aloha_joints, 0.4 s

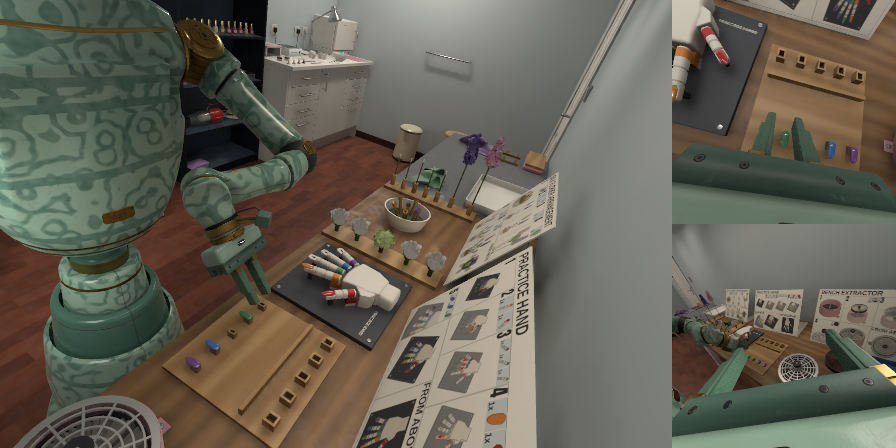R joints -37 54 60 130 -69 59 -65, 370 -356 362, 69 70 -20, 72 -70 5, 110. L joints 58 27 -83 118 60 -122 -45, 452 98 83, 58 12 -80, 19 -98 -1, 24. Torso joints 343. Base. Camera 802 -255 572, -44 73 -53, 78 60 18
[1.004, 0.480, -1.450, 2.054, 1.043, -2.138, -0.786, 0.22, -0.646, 0.934, 1.053, 2.267, -1.212, 1.038, -1.138, 1.00, 0.343, 0.000, 0.000, 0.000]

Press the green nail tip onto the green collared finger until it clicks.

[0.977, 0.465, -1.501, 2.025, 0.944, -2.055, -0.821, 0.22, -0.647, 0.934, 1.053, 2.268, -1.212, 1.037, -1.137, 1.00, 0.343, 0.000, 0.000, 0.000]
